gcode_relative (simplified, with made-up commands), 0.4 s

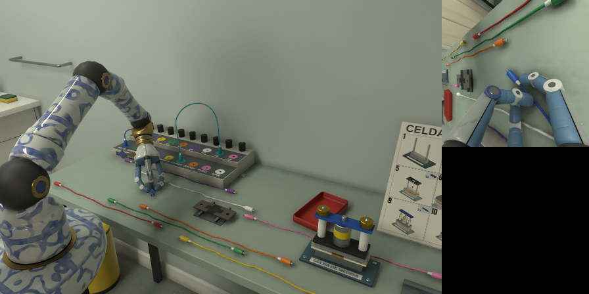R 465 34 18, -46 -53 -71, 48 52 -71, 21, tips 0 21 120, 16 7 147, -15 8 147. Base. Camera -262 -752 626, 75 52 -41, 55 -83 -5

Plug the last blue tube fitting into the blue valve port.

G91 G1 X0.0 Y0.0 Z0.0 A0.0 B0.0 C0.0 S4.5
M100 (index) -13.7 -9.6 -7.4
M100 (middle) 17.3 -11.9 -12.6
